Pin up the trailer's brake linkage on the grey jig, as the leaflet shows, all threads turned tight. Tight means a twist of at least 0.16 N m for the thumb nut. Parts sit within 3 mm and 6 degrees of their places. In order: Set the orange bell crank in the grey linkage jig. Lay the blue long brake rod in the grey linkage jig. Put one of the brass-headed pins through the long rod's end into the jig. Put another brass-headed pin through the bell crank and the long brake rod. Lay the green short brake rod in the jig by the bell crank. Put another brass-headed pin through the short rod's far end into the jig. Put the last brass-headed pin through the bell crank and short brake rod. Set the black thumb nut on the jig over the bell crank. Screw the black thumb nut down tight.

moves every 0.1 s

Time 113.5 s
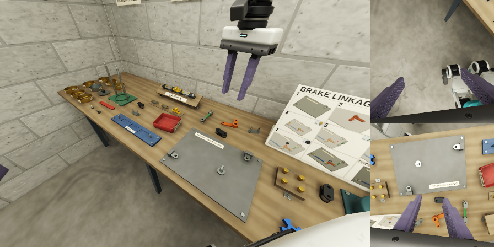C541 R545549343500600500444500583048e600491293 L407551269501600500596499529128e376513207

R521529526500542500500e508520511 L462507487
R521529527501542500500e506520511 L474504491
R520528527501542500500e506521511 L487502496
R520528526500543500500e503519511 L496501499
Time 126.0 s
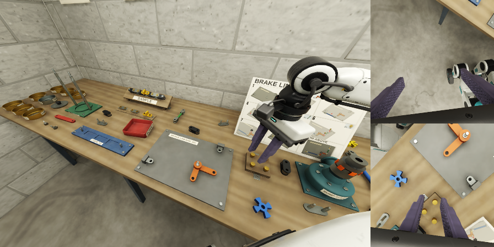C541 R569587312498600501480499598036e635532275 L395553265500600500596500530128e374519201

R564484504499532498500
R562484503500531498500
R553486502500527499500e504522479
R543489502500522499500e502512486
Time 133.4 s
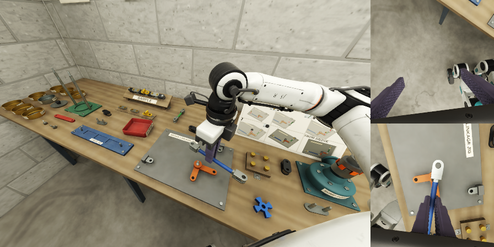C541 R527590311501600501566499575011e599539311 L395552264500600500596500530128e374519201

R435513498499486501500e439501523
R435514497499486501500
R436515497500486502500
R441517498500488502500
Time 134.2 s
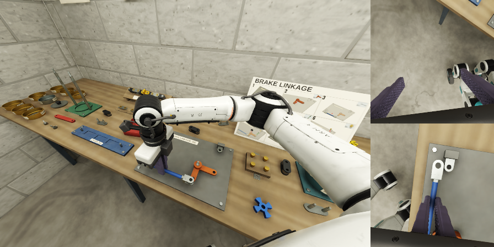C541 R485608309501600500539499592011e558546318 L395553265500600500596500530128e374519201

hold
hold
hold
R500509500
R500518501
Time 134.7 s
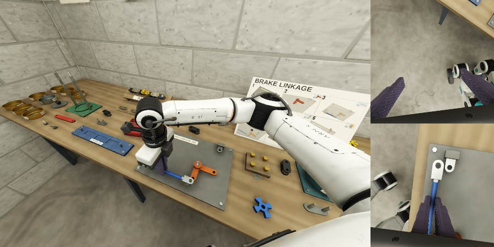C541 R485610309500600500539500592011e559548318 L395553265500600500596500530128e374519201

R500518500
R500512501
R502505504
R503502508
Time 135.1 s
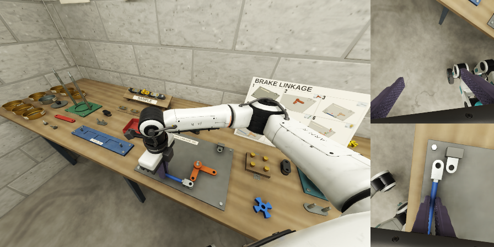C541 R485616309500600500539500592011e559550318 L395553264500600500596500530128e374519201

R504500510
R505500510
R505500510
R504500510
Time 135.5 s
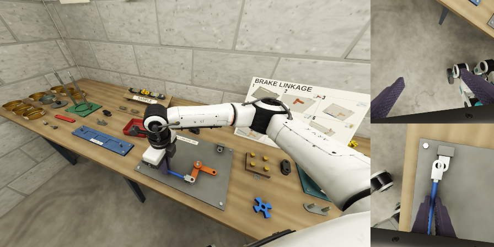C541 R487616314500600500539500592011e562550318 L395553265500600500596500530128e374519201

R503500506
hold
R500499500
hold
R500500500500500500523
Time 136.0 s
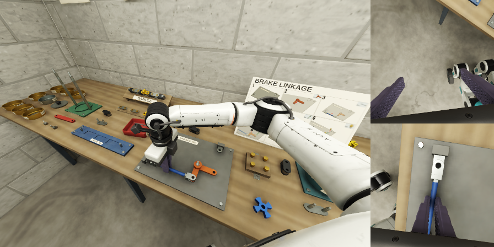C541 R487616316500600500539500592011e562550318 L395553264500600500596500530128e374519201

hold
hold
hold
hold
hold
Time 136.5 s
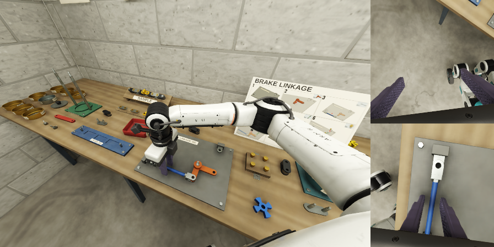C541 R487616316500600500539500592034e562550318 L395553265500600500596500530128e374519201

R500486500
R502471500
R511466500
R524471501
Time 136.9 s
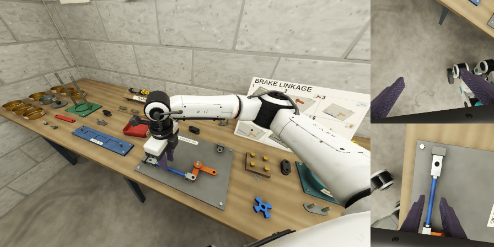C541 R488608316500600500539500592034e564545319 L395553265500600500596500530128e374519201

R540482502
R553493502
R559499501
R559500502
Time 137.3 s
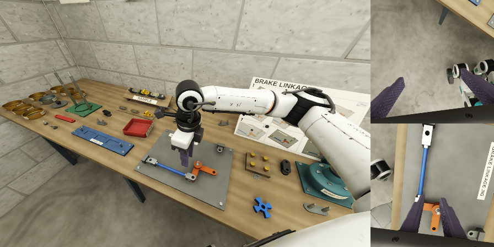C541 R510602316500600500539500592034e585543316 L395553265500600500596500530128e374519201

R559500502
R559501502
R559501502
R559500502
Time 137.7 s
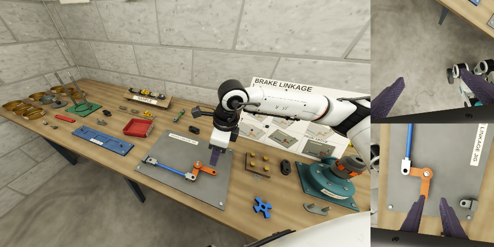C541 R536602318499600500539500592034e610543304 L395553265500600500596500530128e374519201

R559500502
R559500502
R557500502
R553501502
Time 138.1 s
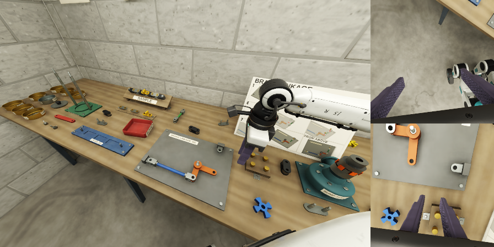C541 R562602318499600500539500592034e629540285 L395553265500600500596500530128e374519201

R539504502
R522506501
R509505500
hold
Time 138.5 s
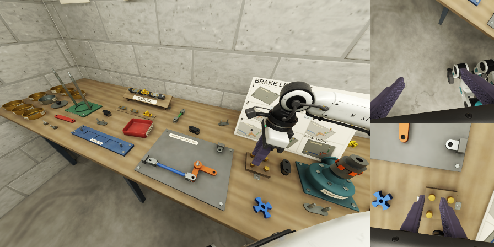C541 R574603319500600500539500592034e635538275 L395553265500600500596500530128e374519201

hold
R500500500
R500501500
R501510499
R501519498
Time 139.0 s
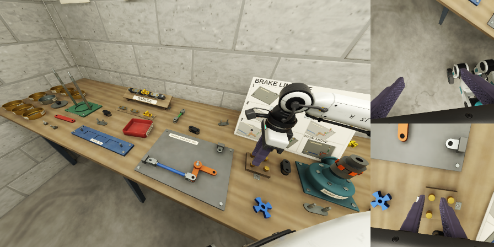C541 R574605319500600500539500592034e635539275 L395553265500600500596500530128e374519201

R501521499
R500517500
R500510500
hold
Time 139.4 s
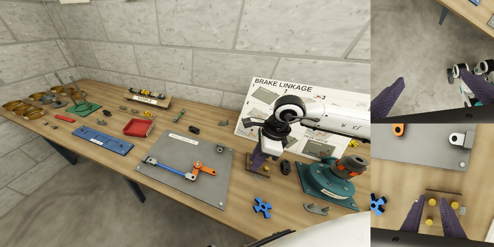C541 R574613318500600500539500592034e635540275 L395553265500600500596500530128e374519201

hold
R500500500500500500466
hold
hold
hold
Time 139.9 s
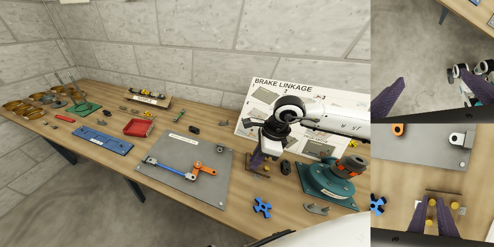C541 R574613318500600500539500592017e635540275 L395553265500600500596500530128e374519201

hold
hold
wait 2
R500484500
R497469500
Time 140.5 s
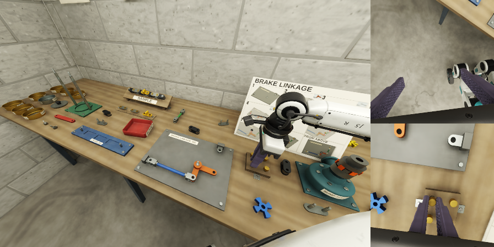C541 R574608318500600500539500592016e635539275 L395553264500600500596500530128e374519201

R486465500
R473470501e487498526
R457482502e476501540
R445493503e467503548
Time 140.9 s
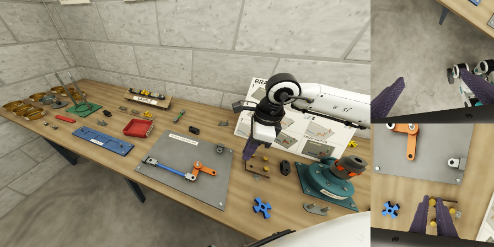C541 R559598319500600500539500592016e629539285 L395554265500600500596500530128e374519201

R439499502
R438499503
R438499502
R438499502
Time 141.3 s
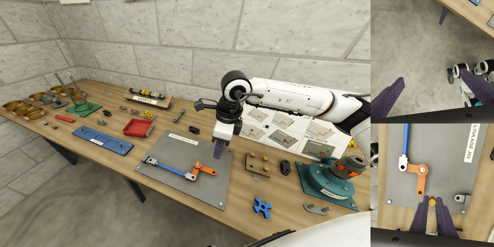C541 R532597320501600499539500592016e608541306 L395553265500600500596500530128e374519201

R438499503
R438499503e445498524
R438499502
R438499502
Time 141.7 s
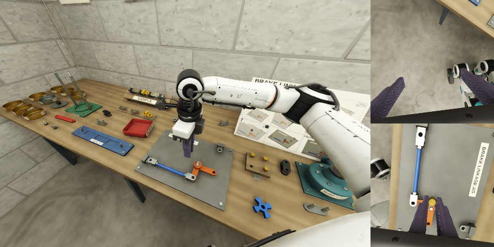C541 R505597321501600499539500592016e582541317 L395553265500600500596500530128e374519201

R438499503
R439499503
R440499503
R444501503
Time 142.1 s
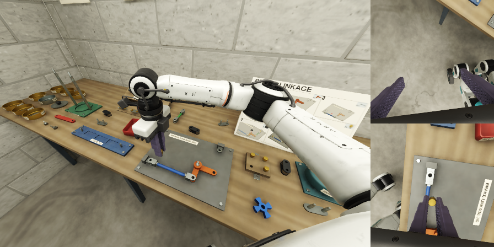C541 R479597322501600499539500592016e555540319 L395553265500600500596500530128e374519201

R462507503
R482512502
R495509502
R499503501
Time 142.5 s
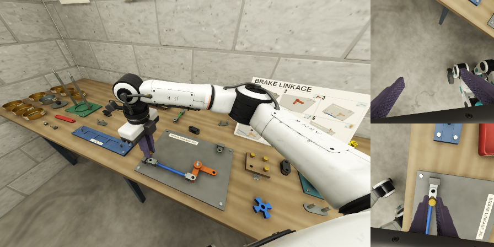C541 R471600322500600500539500592016e545540317 L395553265500600500596500530128e374519201

hold
hold
R497509502
R493517503
R494517502
